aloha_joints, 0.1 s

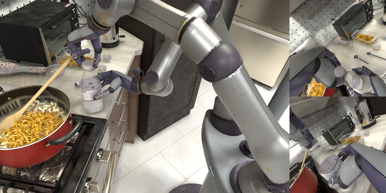R joints -31 36 114 61 -64 31, 592 -103 89, 88 33 -35, 36 -93 1, 62, tips 17 9 137, 26 88 138, 6 87 137, -15 85 134. L joints -42 50 45 -27 64 22, 601 -95 209, 0 -2 -100, -93 37 0, 34, tips 16 -25 137, 25 -76 138, 6 -76 138, -11 -28 70. Camera 432 522 579, -3 -77 -64, -100 0 6
[-0.731, 0.867, 0.783, -0.478, 1.112, 0.388, 0.33, 0.016, -0.025, 0.137, 0.025, -0.076, 0.138, 0.006, -0.076, 0.138, -0.011, -0.028, 0.070, -0.540, 0.621, 1.998, 1.070, -1.123, 0.548, 0.59, 0.017, 0.009, 0.137, 0.026, 0.088, 0.138, 0.006, 0.087, 0.137, -0.015, 0.085, 0.134]

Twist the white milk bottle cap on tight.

[-0.717, 0.882, 0.729, -0.410, 1.134, 0.270, 0.18, 0.017, -0.039, 0.134, 0.025, -0.070, 0.137, 0.005, -0.069, 0.136, -0.011, -0.028, 0.071, -0.540, 0.621, 1.998, 1.069, -1.123, 0.549, 0.44, 0.017, 0.019, 0.137, 0.027, 0.083, 0.138, 0.004, 0.083, 0.137, -0.015, 0.084, 0.133]
